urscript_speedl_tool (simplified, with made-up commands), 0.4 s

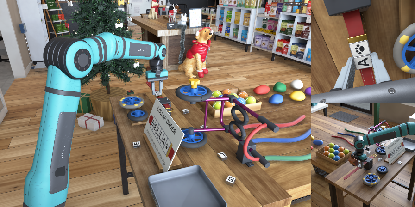R 0 511 1194, 0 100 0, -95 0 -30, 31. Camera 598, -1 44 90, 100 1 0

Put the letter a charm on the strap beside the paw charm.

speedl(in_tool([0.001, 0.000, 0.002, 0.00, 0.00, 0.00]), a=5)
rq_move(150)
